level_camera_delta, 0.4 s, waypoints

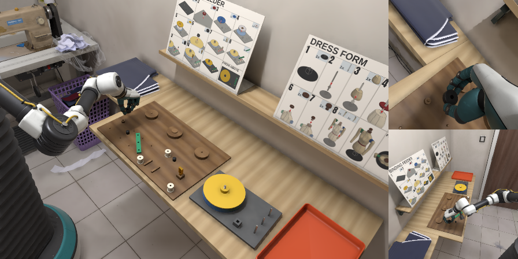R -225 834 1056, 1 100 0, 45 0 89, 22, tips 15 28 124, 24 66 125, 6 65 125, -10 41 57, -22 41 51. Base. Camera 919, 5 66 75, 100 -8 0

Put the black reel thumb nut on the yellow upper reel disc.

R499500501500500500485t504533486i497481493m500483492r500501499l500500500 B496484494
